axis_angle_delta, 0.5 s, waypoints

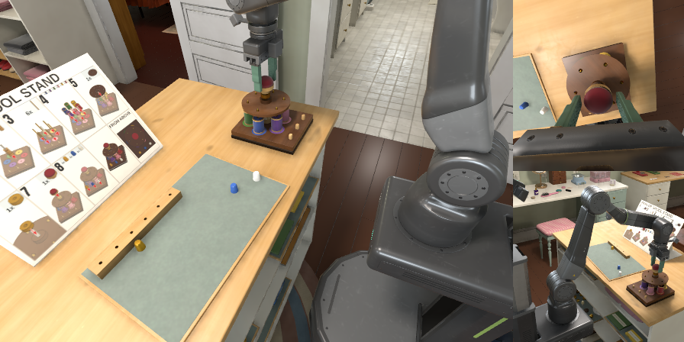R 529 -152 160, 0 0 -100, -18 -98 0, 58. Base. Camera 225 498 541, 34 -62 -71, -90 -42 -6

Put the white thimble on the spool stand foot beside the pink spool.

position: -1.2 4.1 4.3; rotation: 0.55 -0.83 -0.02 0.1; gripper: 3.4
base: 0.0 0.0 0.0
